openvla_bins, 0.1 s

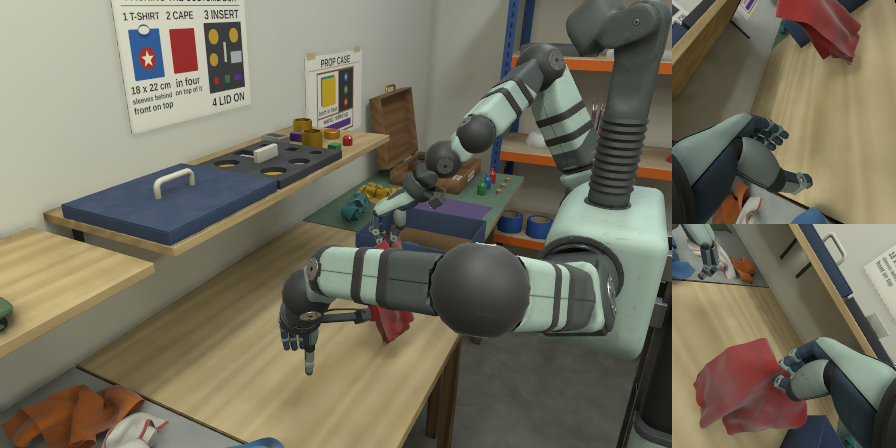R 105 37 1047, 0 92 39, -97 -9 23, 0, tips 11 38 102, 18 48 105, 3 48 104, -11 44 102. L -54 222 875, 1 92 39, 28 37 -88, 55, tips 13 -5 105, 18 -73 105, 3 -73 105, -10 -73 102. Base. Camera 693, 0 -92 -39

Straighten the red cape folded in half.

130 128 128 128 133 130 0 128 128 128 128 128 128 128 128 128 128 128 128 128 128 128 128 128 128 175 128 128 128 128 128 128 128 128 128 128 128 128 128 128 128
